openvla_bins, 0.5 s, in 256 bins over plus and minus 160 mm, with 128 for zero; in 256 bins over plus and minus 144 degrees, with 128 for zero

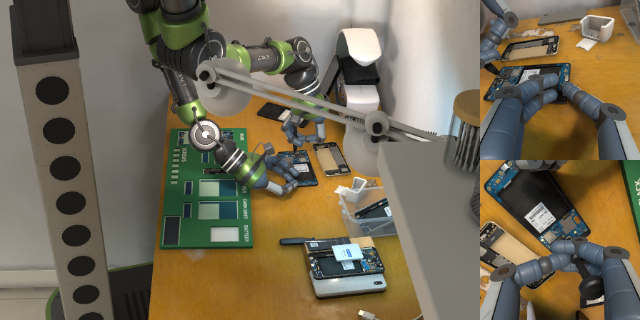R 146 -38 1779, -14 76 63, -89 -38 26, 0, tips 0 4 125, 12 -1 128, -12 4 128. L 119 45 1707, 82 19 54, 21 79 -58, 4, tips 0 11 145, 12 -10 147, -12 -10 147. Base. Camera 1054, 0 -81 -58

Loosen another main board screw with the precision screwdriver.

126 123 134 128 95 104 0 128 128 128 128 128 128 128 128 128 128 128 128 128 128 128 9 128 128 128 128 128 128 128 128 128 128 128 128
